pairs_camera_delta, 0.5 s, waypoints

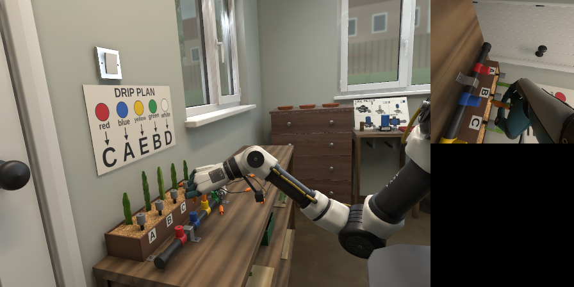R -72 159 779, -60 48 64, -70 8 -71, 1, tips 18 34 106, 18 57 108, 6 45 63, -10 43 56, -22 42 51. Base. Camera 409, -8 -98 -18

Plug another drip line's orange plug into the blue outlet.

position x=-8 y=+18 z=+9 rotation rx=+7.4 ry=-5.4 rz=+1.2 grip=-1 thumb thumb_x=+1 thumb_y=+12 thumb_z=-6 index index_x=+3 index_y=-12 index_z=-7 middle middle_x=+0 middle_y=+0 middle_z=+0 ring ring_x=+0 ring_y=+0 ring_z=+0 little little_x=+0 little_y=+0 little_z=+0 | base forward=+0 left=+0 turn_left=+0.0
